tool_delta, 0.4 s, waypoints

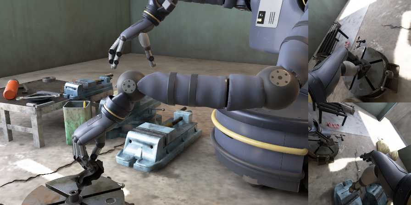R -62 159 931, 0 100 0, -98 0 -21, 96, tips 15 -12 123, 21 106 124, 4 106 125, -13 107 122, -28 104 102. L -155 363 694, 0 100 3, 98 0 18, 0, tips 16 -51 121, 23 -56 127, 4 -49 124, -12 -47 122, -27 -50 110. Camera 553, 0 29 96, 100 0 0

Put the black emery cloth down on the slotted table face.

R500500500 L515489500501496505500t501492496i498516494m500501499l500499500
